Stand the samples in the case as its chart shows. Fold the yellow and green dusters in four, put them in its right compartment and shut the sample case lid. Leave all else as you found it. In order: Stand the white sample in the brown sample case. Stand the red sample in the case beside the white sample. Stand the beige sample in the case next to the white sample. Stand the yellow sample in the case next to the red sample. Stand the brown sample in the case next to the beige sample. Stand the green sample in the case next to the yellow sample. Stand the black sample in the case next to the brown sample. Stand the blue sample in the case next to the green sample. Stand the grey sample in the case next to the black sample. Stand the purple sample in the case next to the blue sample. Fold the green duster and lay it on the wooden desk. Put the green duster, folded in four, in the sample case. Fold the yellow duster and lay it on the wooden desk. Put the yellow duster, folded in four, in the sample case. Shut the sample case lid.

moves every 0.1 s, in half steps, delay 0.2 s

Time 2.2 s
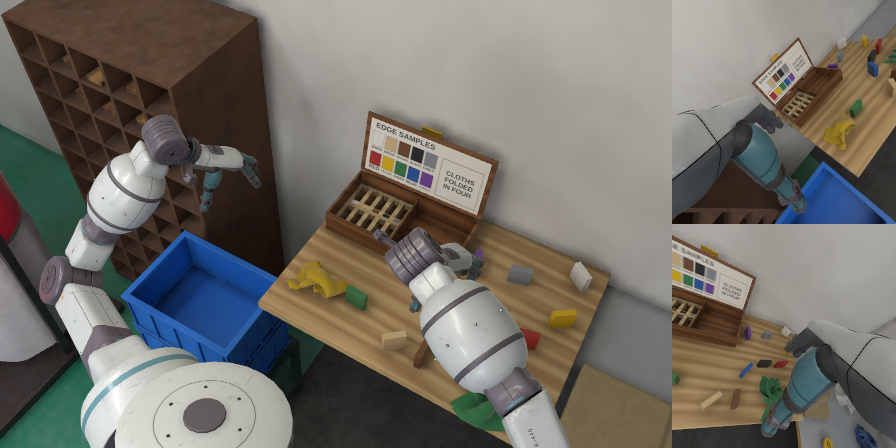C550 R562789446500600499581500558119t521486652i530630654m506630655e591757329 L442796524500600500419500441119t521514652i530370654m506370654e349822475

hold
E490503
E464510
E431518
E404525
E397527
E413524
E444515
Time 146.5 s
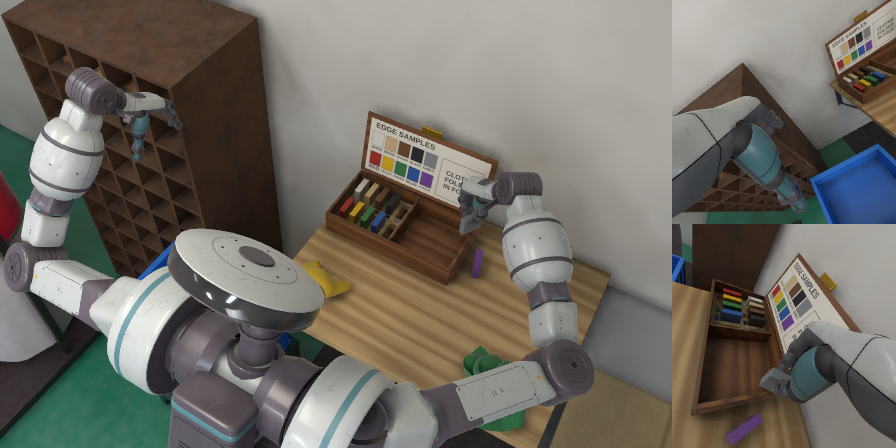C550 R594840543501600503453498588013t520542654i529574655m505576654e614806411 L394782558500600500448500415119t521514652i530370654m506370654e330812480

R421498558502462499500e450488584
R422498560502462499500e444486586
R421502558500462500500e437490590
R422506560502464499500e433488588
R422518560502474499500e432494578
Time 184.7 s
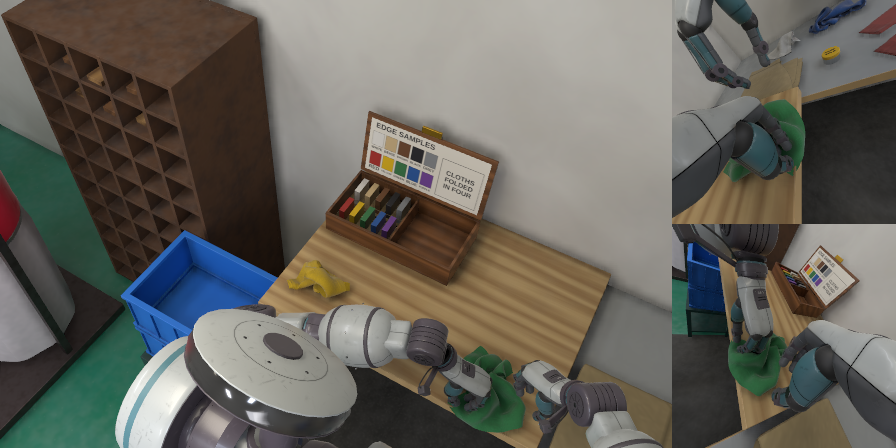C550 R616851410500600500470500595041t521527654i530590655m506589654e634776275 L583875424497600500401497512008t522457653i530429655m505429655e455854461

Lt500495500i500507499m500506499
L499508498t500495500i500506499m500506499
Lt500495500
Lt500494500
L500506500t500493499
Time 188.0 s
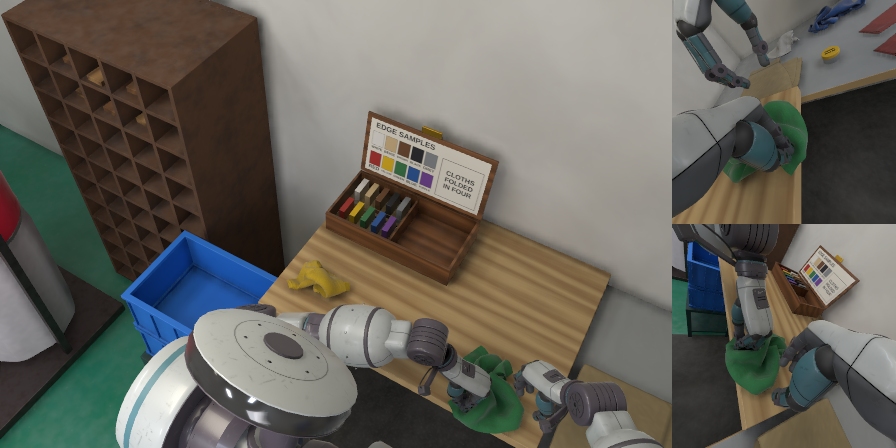C550 R616851410500600500470500595041t521527654i530590655m506589654e634776275 L582875424496600500401496512000t521448653i531438655m507442653e456854461

L501480502
L501482502
L502486499t501501500i499497500m499494501
L502490499
hold
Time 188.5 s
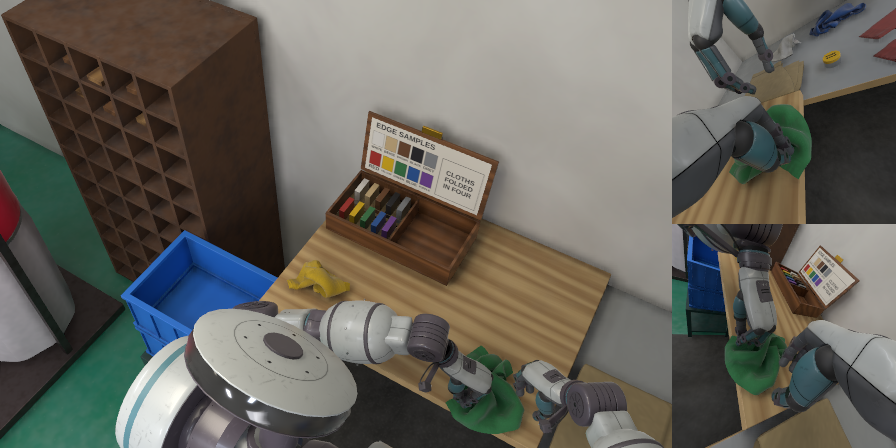C550 R616851410500600500470500595041t521527654i530590655m506589654e634776275 L582870424496600501401496512000t521448653i531438655m507442653e457852463

L500498500t502486495i499509496m500502499
Lt502486495
Lt501493498i499505498m500502499
Lt501499499i500502499m500499500
Li500501499
hold
R500498500 L500500500500502500500t501501500i500499500m500498500
R503496500500498500500 L502498499500504500500t500513502i501488502m500487502
R506492500 L504498499500508500500t501524501i500473502m500479502
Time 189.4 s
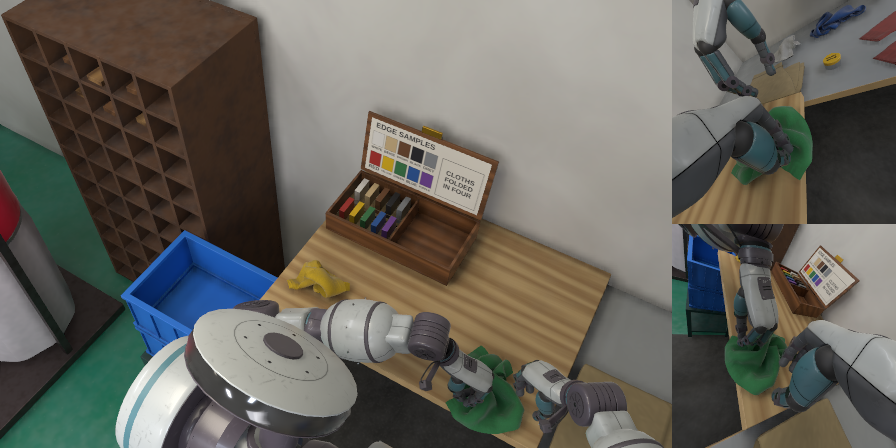C550 R616851410500600500470500595041t521527654i530590655m506589654e634776275 L582869424496600501401496512000t520448652i531434654m506436654e458851463

R508488501500496500500 L506498498499510498500t500528500i499475500m500478500
R508484501500494500500 L507498496499512498500i499483499
R510482502500494500500 L507496496499514498500t500510500m500489499
R513480503500494500500 L510494497500516500500
R514482501498494501500 L509496498500518500500
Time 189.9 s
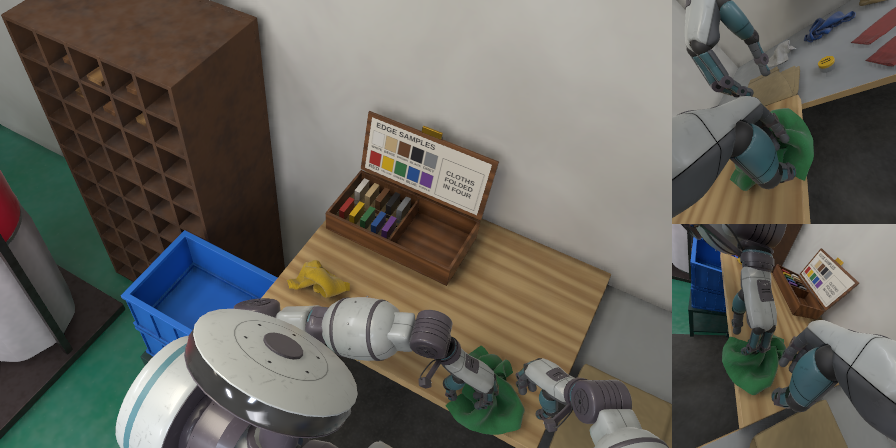C550 R617849410500600500467500594041t521527654i530590655m506589654e634776275 L583868423497600500402497519044t521475653i530409655m506413654e459850463

R514482501498494501500 L507498496499518498500t501499500i499500499
R511482501500494500500 L506502498499516498500
R511480501500494500500 L506502498499514498500
R511480501500494500500 L507504496500510500500
R513480503500494500500 L505508496500506500500
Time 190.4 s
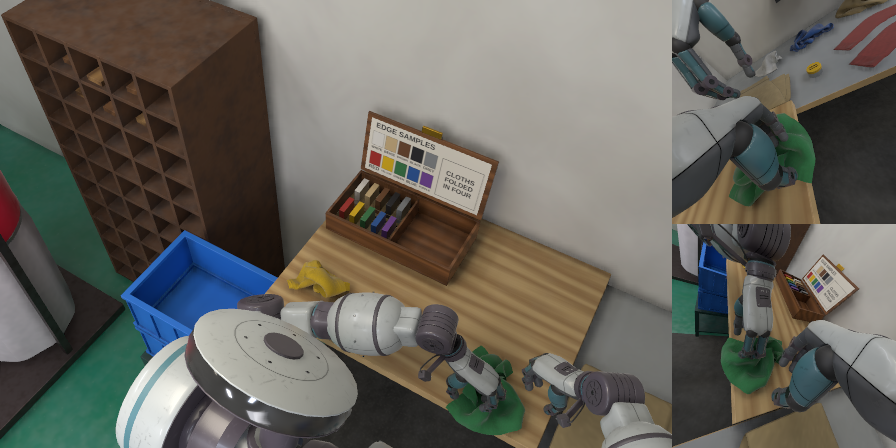C550 R620843411500600500462500592041t521527654i530590655m506589654e635775275 L586868422498600501406498535051t521477653i530407654m506407654e461848465

R513480503500492500500 L503510497
R513480503500494500500 L502512499
R513480503500494500500 L502514499
R511480501499494498500 L500514500
R511480501498494501500 L500512500
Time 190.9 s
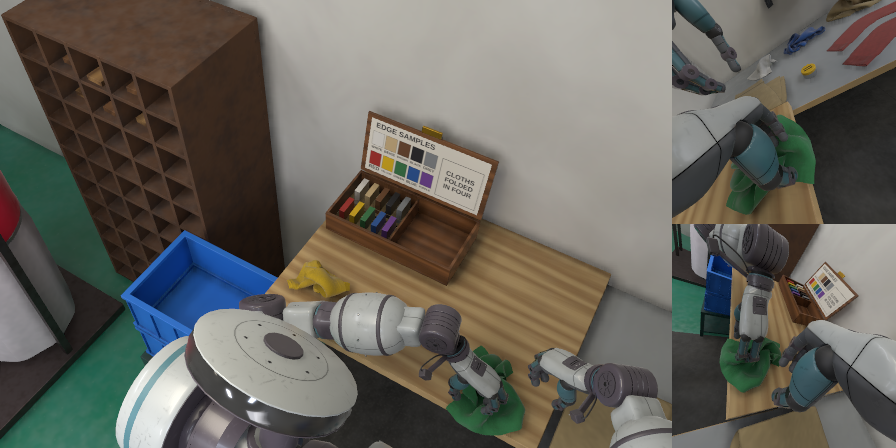C550 R623838411500600501456499590041t521527654i530590655m506589654e635775277 L587870422498600501408498538051t521477653i530407654m506407654e462848464

R511482501498494501500 L500512500
R513484503500494500500 L500512500
R510486502 L500510500
R507490502500496500500 L500506500
R503494500 L500504500
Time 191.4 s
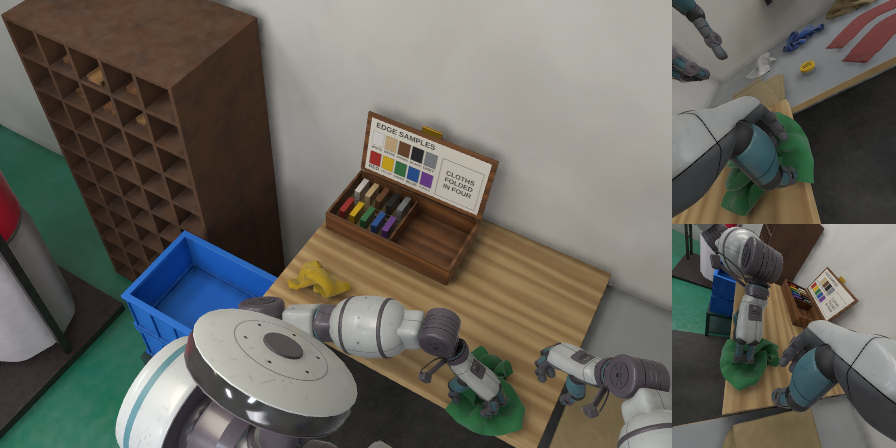C550 R626834411500600500452500587041t521527654i530590655m506589654e636775278 L587873422498600501408498538051t521477653i530407654m506407654e461849463

hold
hold
hold
L500502500
L500504500
L500508500
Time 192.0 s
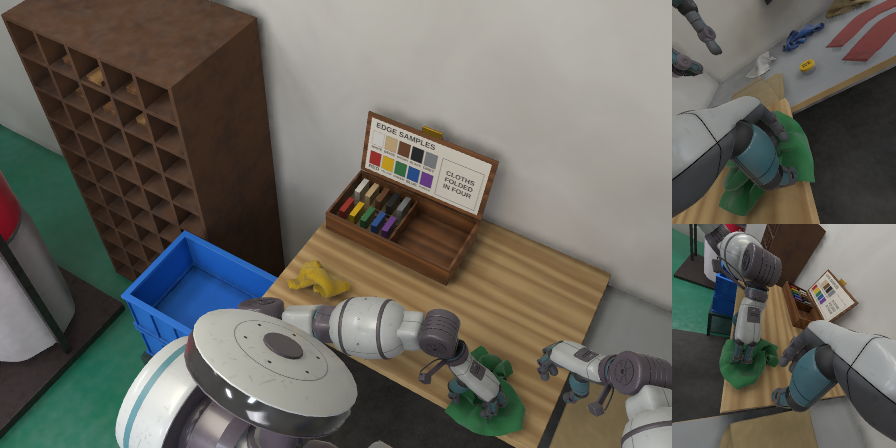C550 R627832412500600500450500587041t521527654i530590655m506589654e636775278 L587874422498600501408498538051t521477653i530407654m506407654e461850463

L500508500
L500508500
L498506501
L498506501
L500508500
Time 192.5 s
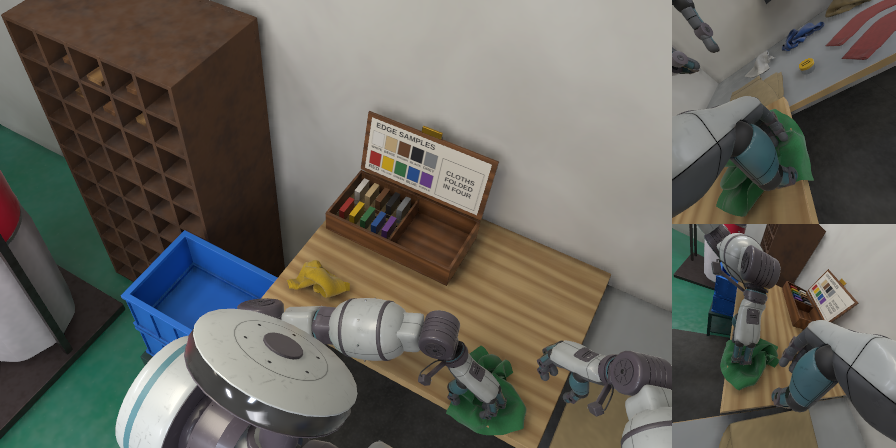C550 R627832412500600500450500587041t521527654i530590655m506589654e636775278 L587875421498600500408498538050t521477653i530407654m506407654e460850463

hold
Li501500501
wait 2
Lt500497500i500502500m500503500
Lt500495500i500505500m500504500
Lm500504500
L498506501t500496500i500505500m500504500
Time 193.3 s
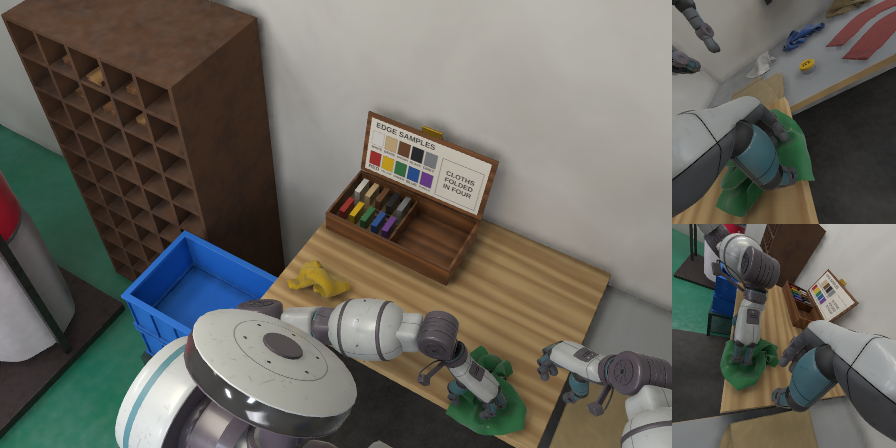C550 R627832412500600500450500587041t521527654i530590655m506589654e636775279 L587875421499600500408499538048t521476653i530408655m506408654e460851463

Lt500496500i500505500m500504500
L498508501i500505500m500504500
L498508501t500496500i500505500m500504500
L498508501501500502500t500496500i500506500m500504500
Lt500496500i500506500m500504500
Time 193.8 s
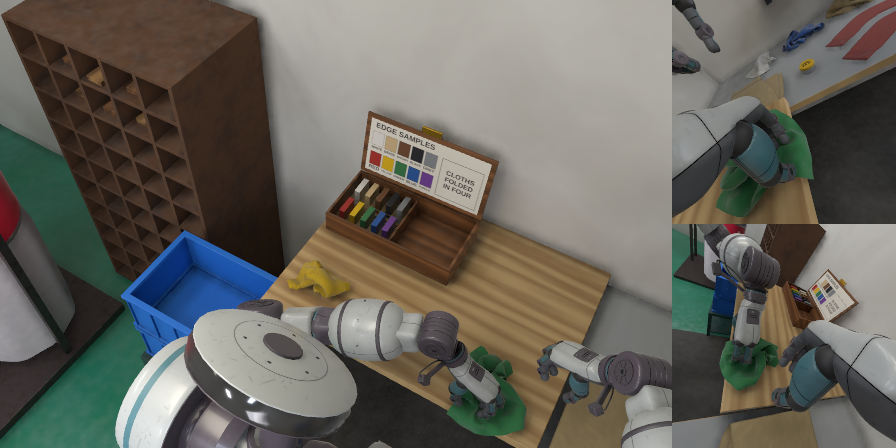C550 R627832412500600500450500587041t521527654i530590655m506589654e636775278 L587875421499600500408499538037t522471653i530413655m506414654e460851463

R501500502 Lt500496500i500506500m500504500
Lt500496500i500506500m500504500
Lt500496500i500506500m500504500
L498506501t500496500i500506500m500504500
Lt500496500i500507499m500504500
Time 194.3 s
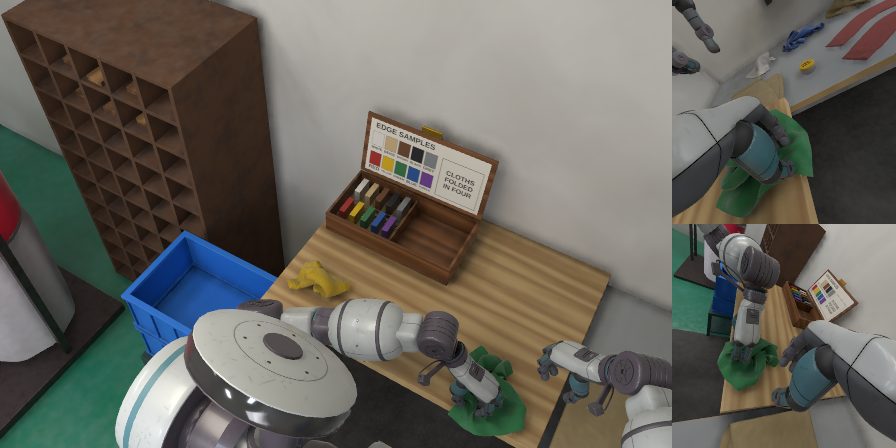C550 R627832412500600500450500587041t521527654i530590655m506589654e636775279 L587875421499600500408499538024t522465653i530420655m506420654e460851463

L498508501t500496500i500507499m500504500
Lt499495500i500506500m500504500
Lt499495500i500504500m500504500
Lt500495500i500505500m500504500
Lt500495500i500506500m500505500
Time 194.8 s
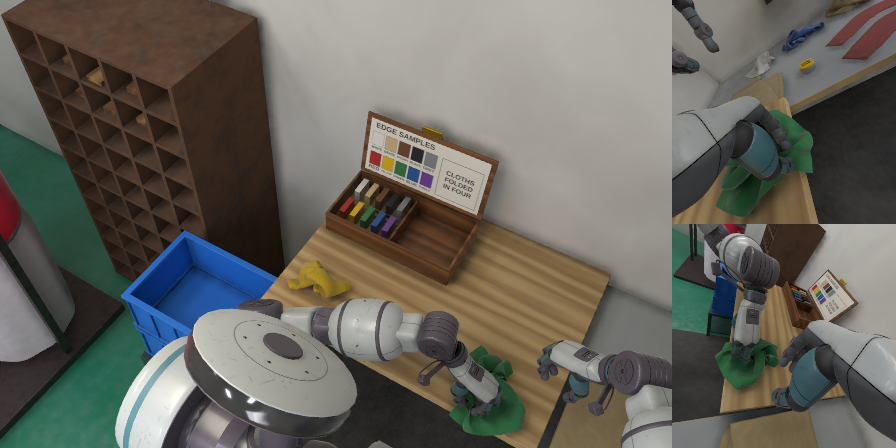C550 R627832412500600500450500587041t521527654i530590655m506589654e636775279 L587875421498600501408498538011t521460653i530429655m506427654e460851463

Lt500494500m500505500
Lt500494500i500506500m500505500
Lt500494500i500506499m500505500
Lt500493499i500502499m500505500
Lt500497499m500505500
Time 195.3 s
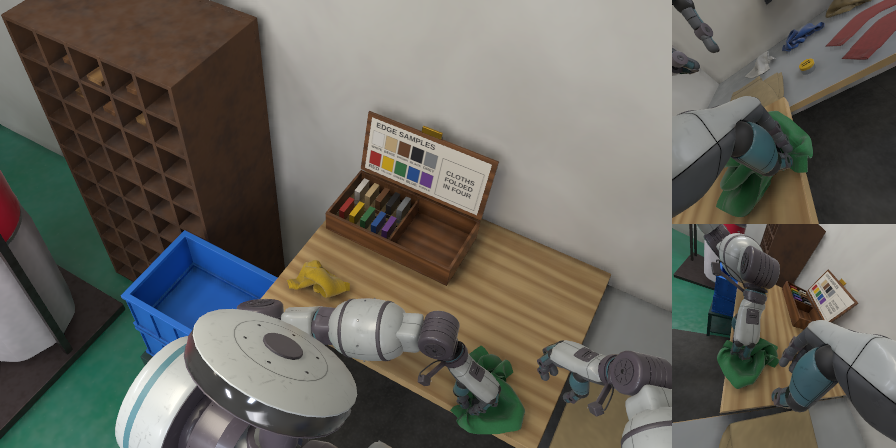C550 R627832412500600500450500587041t521527654i530590655m506589654e636775279 L587875421499600501408498538000t521454654i530434655m506433654e460850463

L498508501t501489496i500508497m500503498
Lt502476492i499515494m501506496
L498506501t504464486i499521490m501509494
Lt505461484i498523490m501510495
hold
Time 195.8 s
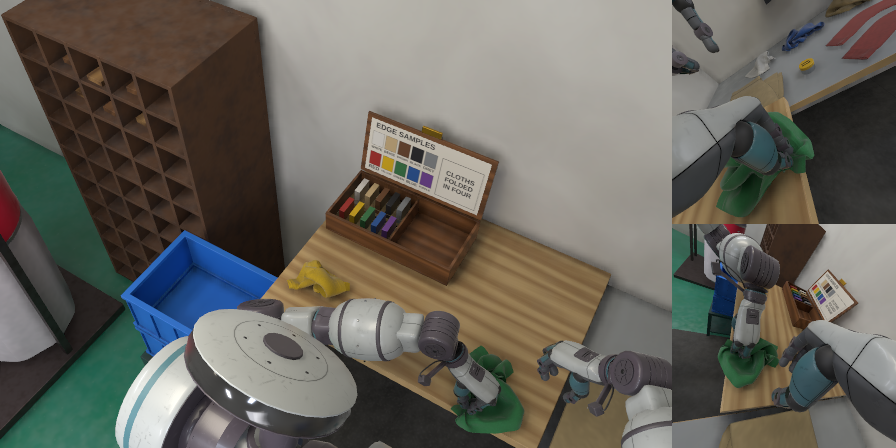C550 R627832412500600500450500587041t521527654i530590655m506589654e636775279 L587875421498600501408498538000t520455654i530438655m506436654e460850463

hold
L500508500t506463484
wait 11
L500506500
hold
hold
L500508500
hold
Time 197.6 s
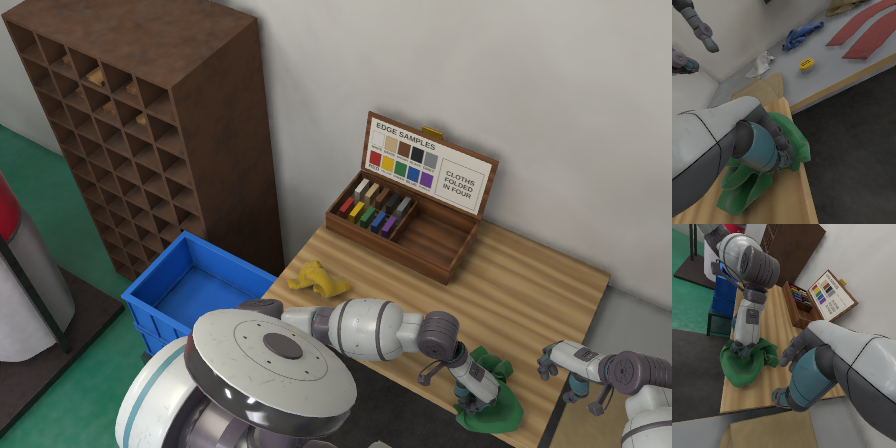C550 R627832412500600500450500587041t521527654i530590655m506589654e636775279 L587875421498600501408498538000t519453654i531439655m506437654e460850463

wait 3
L500498500
L500492503
L501482504
L498472507
L498464510
L494462515
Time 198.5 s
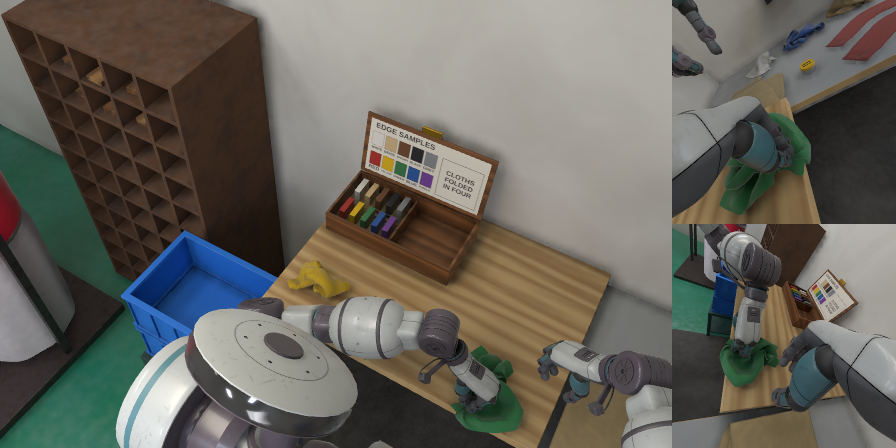C550 R627832412500600500450500587041t521527654i530590655m506589654e636775279 L587872422498600501408498538000t519453654i531439655m506437654e461849464

L495462519
L497462521
L497464518
L497470515
L497478513
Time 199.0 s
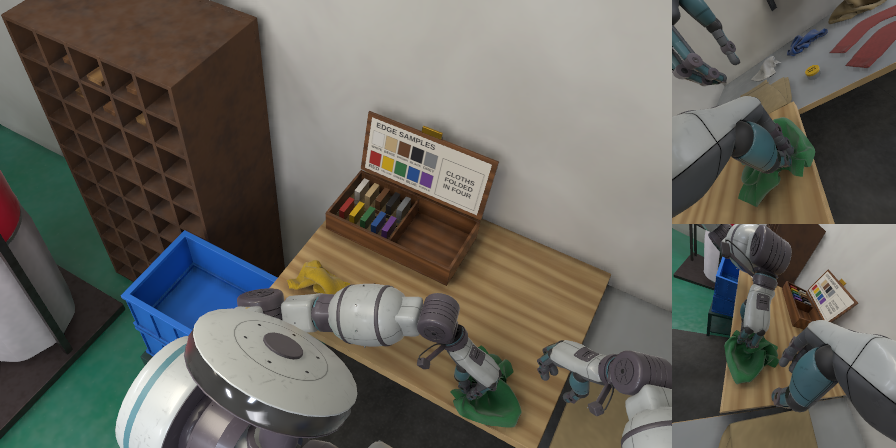C550 R627832412500600500450500587041t521527654i530590655m506589654e636775279 L586862427498600501408498538000t519453654i531439655m506437654e461845467

L498482510
hold
hold
hold
hold
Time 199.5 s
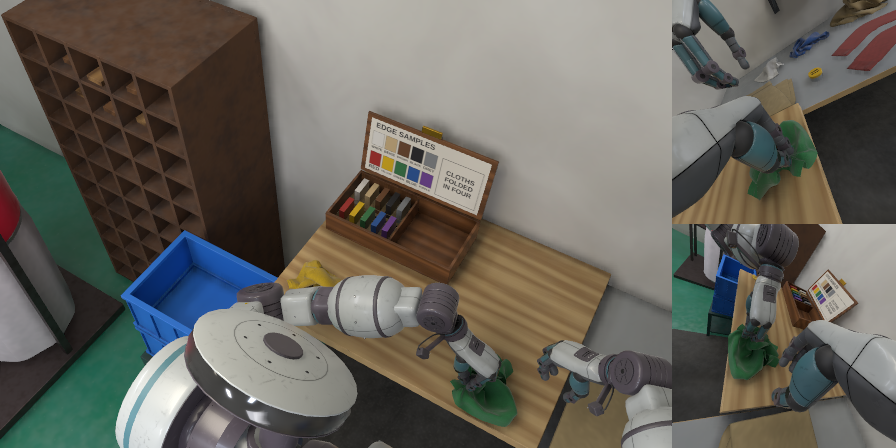C550 R627832412500600500450500587041t521527654i530590655m506589654e636775279 L585859428498600501408498538000t519453654i531439655m506437654e461843469

hold
L500488506500498500500
L497474513
L495456522500494500500
L493446529500492500500
L491432536500490500500
L491426539500490500500
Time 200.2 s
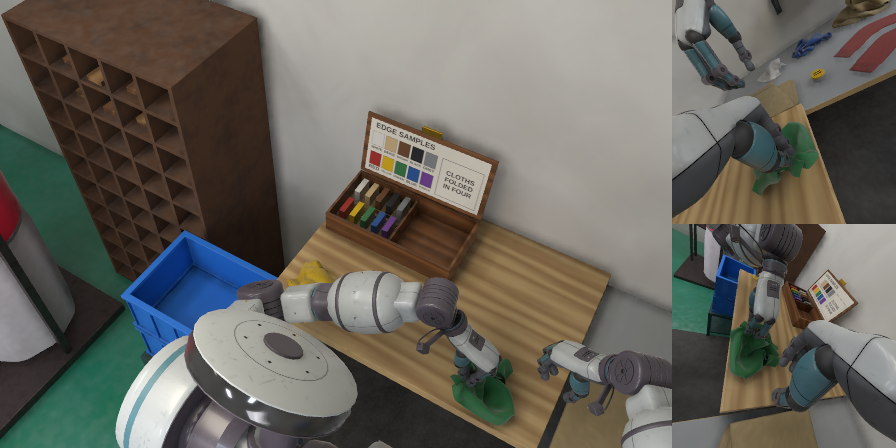C550 R627832412500600500450500587041t521527654i530590655m506589654e636775279 L584853431498600501407498536000t519453654i531439655m506437654e462840471

L491422542500490500500
L489422543500490500500
L488422544500490500500
L486424543500490500500
L485422544500488500500
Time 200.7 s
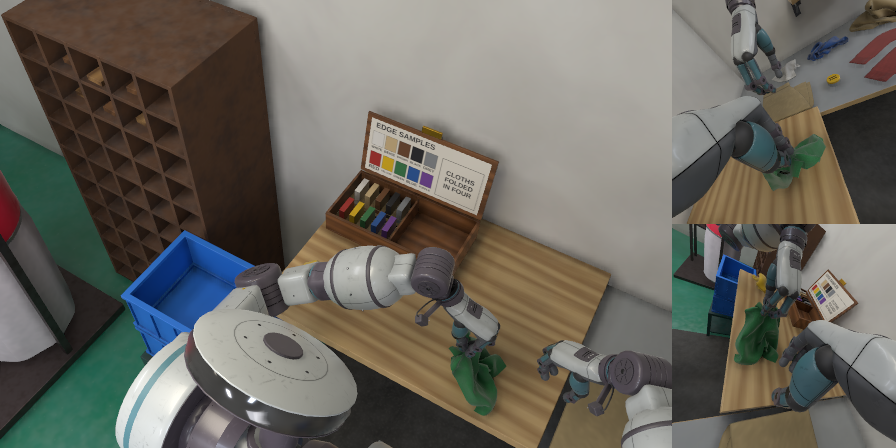C550 R627832412500600500450500587041t521527654i530590655m506589654e636775279 L582836440499600501404499528000t519453654i531439655m506437654e462832476

L483424545500488500500
L480426545500490500500
L479428546500490500500
L475428547500488500500
L473428549500488500500
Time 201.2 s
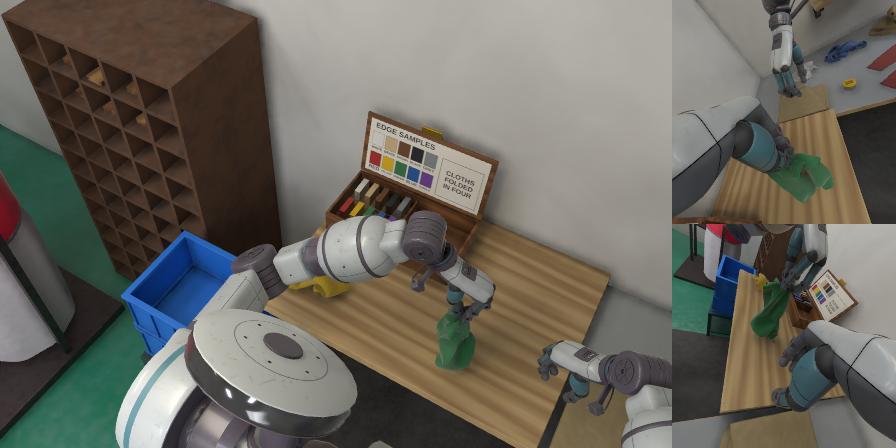C550 R627832412500600500450500587041t521527654i530590655m506589654e636775279 L578816452500600500402499519000t519453654i531439655m506437654e461822482

L472430547500490500500
L472432547500490500500
L472438544500490500500
L475446539500492500500
L480458532501494502500
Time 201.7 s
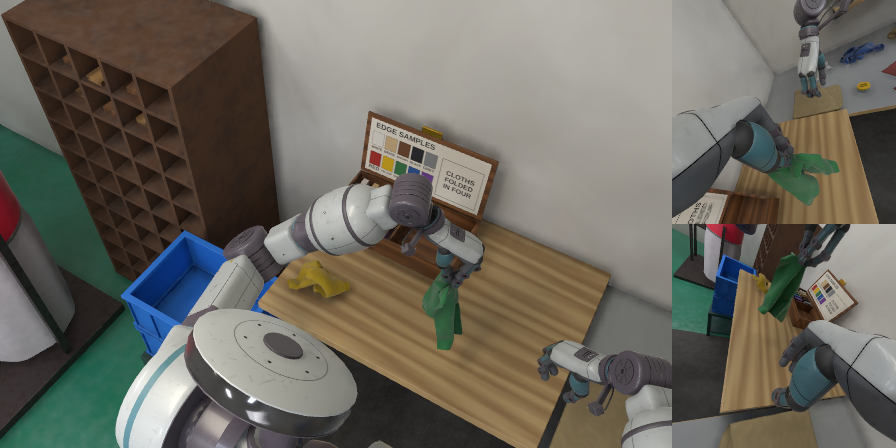C550 R627832412500600500450500587041t521527654i530590655m506589654e636775279 L571797465500600500400500509000t519453654i531439655m506437654e457810488

L485468523501494502500
L492484512
hold
L500500500
hold
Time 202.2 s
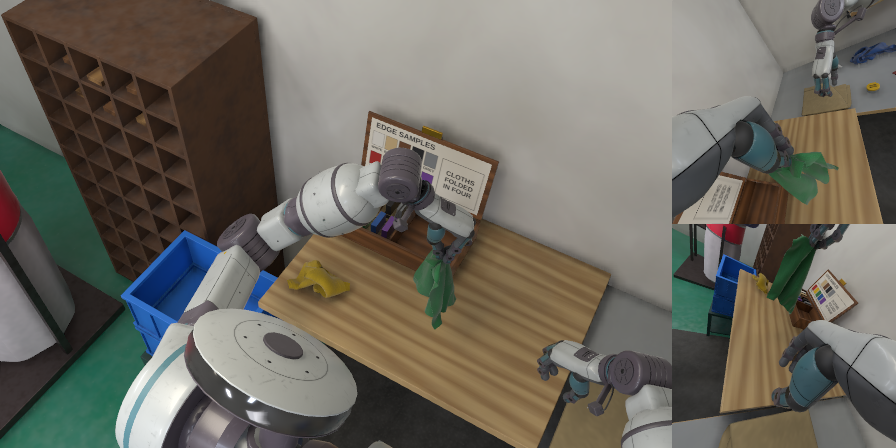C550 R627832412500600500450500587041t521527654i530590655m506589654e636775279 L567789471500600500400500504000t519453654i531439655m506437654e455806490

hold
hold
hold
hold
hold
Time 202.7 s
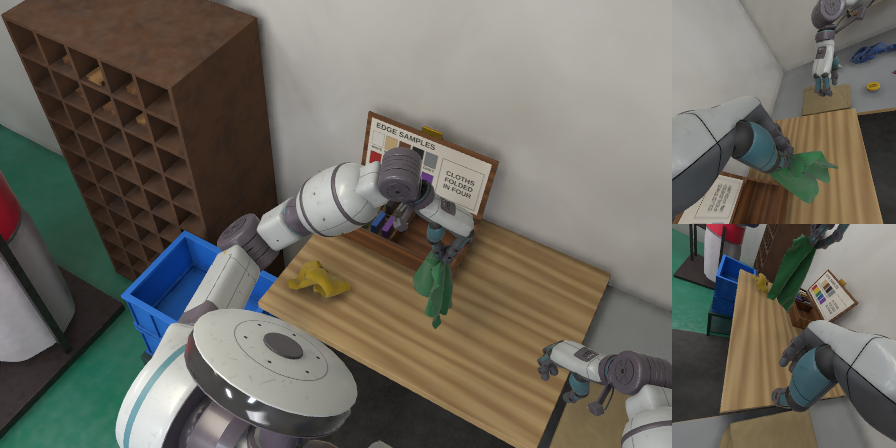C550 R627832412500600500450500587041t521527654i530590655m506589654e636775279 L567789471500600500400500504000t519453654i531439655m506437654e455805490

hold
hold
hold
hold
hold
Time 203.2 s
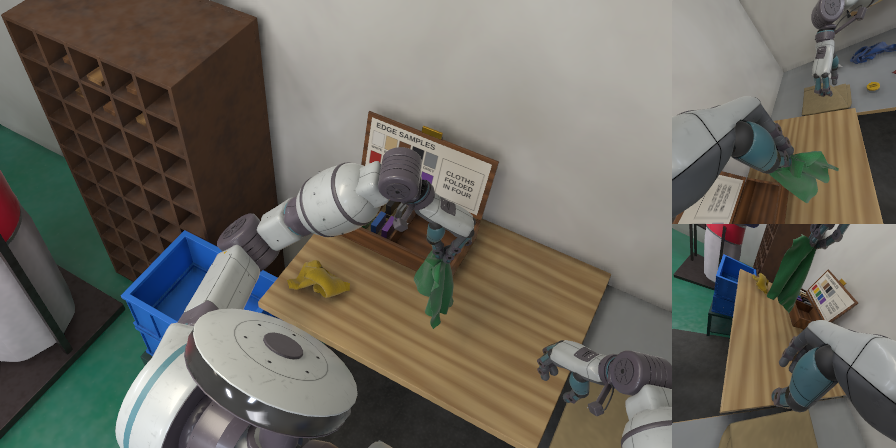C550 R627832412500600500450500587041t521527654i530590655m506589654e636775279 L567789471500600500400500504000t519453654i531439655m506437654e455805490

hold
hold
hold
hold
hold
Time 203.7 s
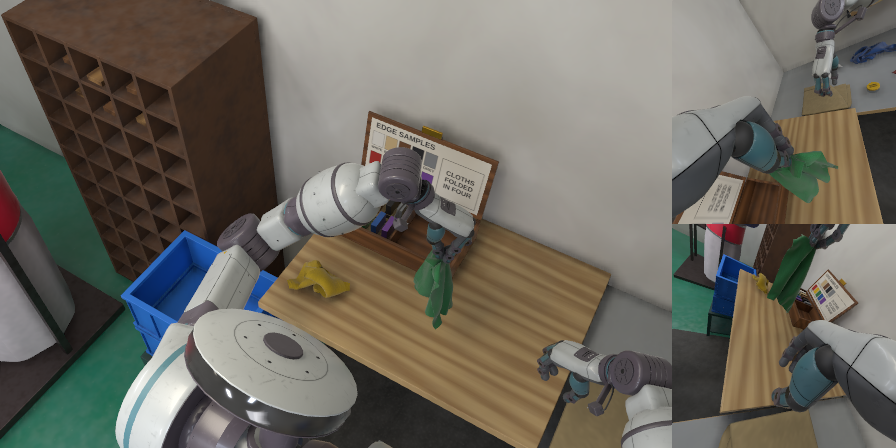C550 R627832412500600500450500587041t521527654i530590655m506589654e636775279 L567789471500600500400500504000t519453654i531439655m506437654e455805490

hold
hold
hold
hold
R495500504501504504500t500497500i500502500m500502500 L498500501500498500500
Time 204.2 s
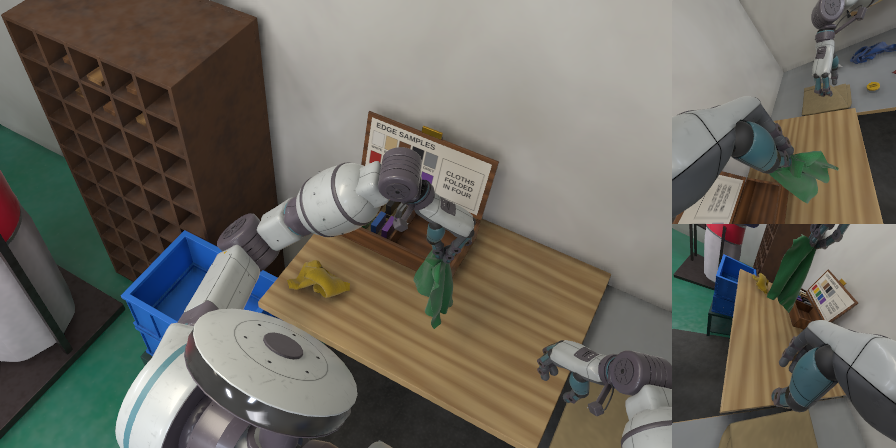C550 R627832412500600500450500587041t521527654i530590655m506589654e636775279 L567789471500600500400500504000t519453654i531439655m506437654e455805490

R492500509502508509500t500494500i500505500m500506500 L497500503500494500500
R486500514502514514500t500491500i500508500m500509500 L495500507500488500500
R480500520505518519500 L492500509500486500500
R477500525507522523500 L492500512500482500500
R475500526506524526500 L490500513500480500500
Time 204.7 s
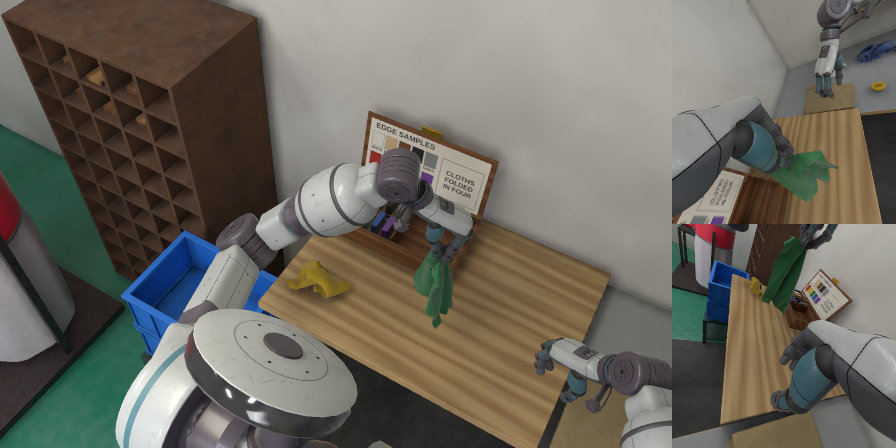C550 R624832415491600502458494591057t521520654i530597655m506597654e636775279 L566789472500600500400500498000t519453654i531439655m506437654e454805490

R472500529508524528500 L489500512500480500500
R472502529508524528500 L489500512500480500500e483494504
R471502527508526528500 L489500512500480500500
R471500527508526528500 L490500513500478500500
R471502527509526529500 L489500512500478500500
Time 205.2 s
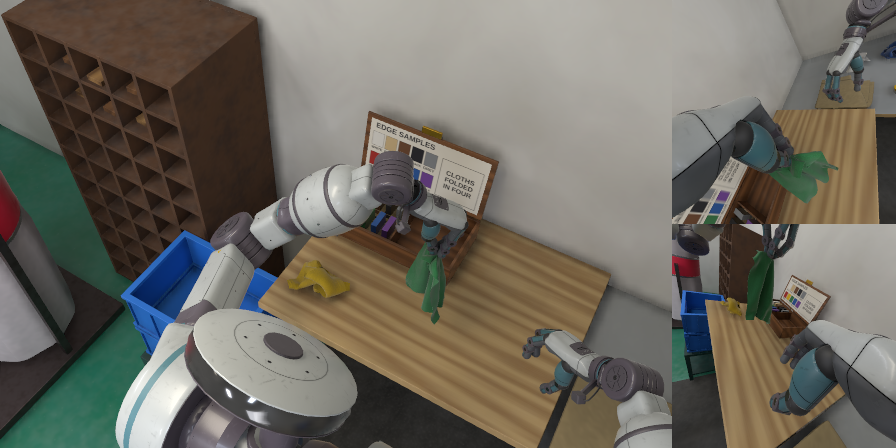C550 R616832422470595511481482597059t521518653i530598655m506598654e636776279 L563788475500600500402500480000t519453654i531439654m506437654e451804491

R472502526510526528500 L490500513500478500500
R472502526509526526500 L490500513500480500500
R469502526508526528500 L490500513501480502500
R468502527508524528500 L489500512501480502500
R471504527508526528500 L489498512502480499500
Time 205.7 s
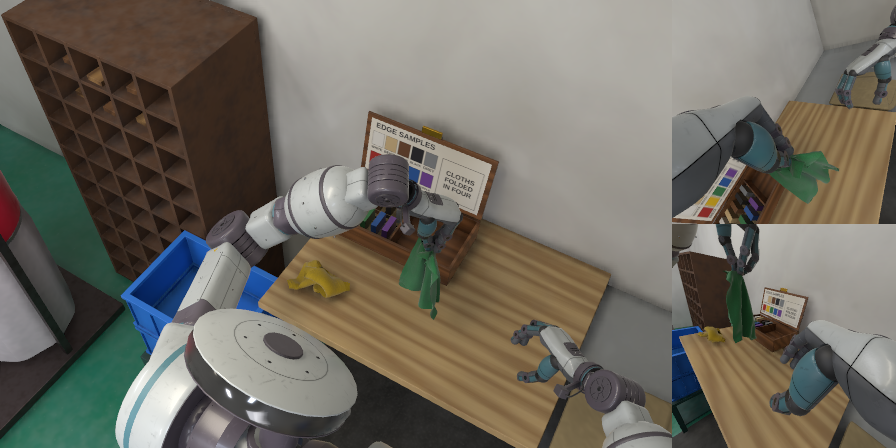C550 R608832429452584526509475596059t521518653i530598655m506598654e635778278 L561789478500600500407500462000t519453654i531439654m506437654e449804491

R469504526508526528500 L489500512500478500500
R469502526509526526500 L489500512500480500500
R472502523508522522500 L493500511500482500500e490484506
R477504519505518519500 L494500508501486502500e482474510
R480502517504514517500 L494498508501486502500e481468511
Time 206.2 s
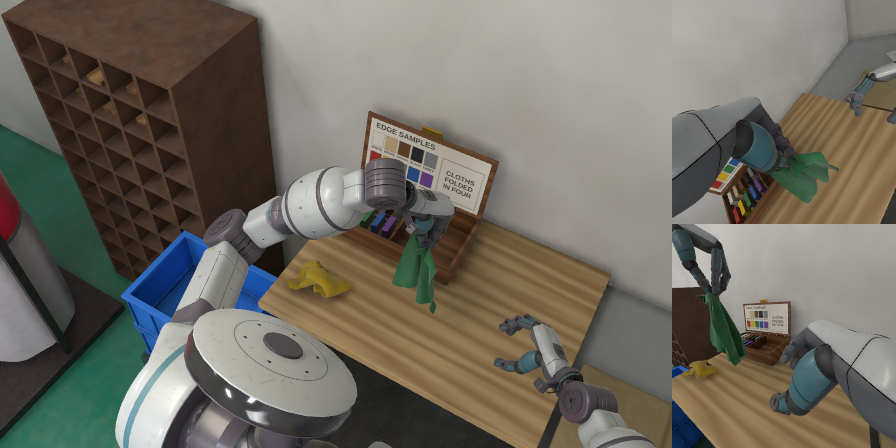C550 R600832437442570543535474590059t521518653i530598655m506598654e636780279 L558789481501600500415500447000t519452654i531439654m506437654e447802492

R482502513503514516500 L494500508500488500500e485478507
R485502513504512515500 L495500507500490500500
R483502511503510513500 L497500505500492500500
R483500511503510513500 L497500505500492500500e491488502
R486500512502512512500e496534501 L495502507500490500500e485480504
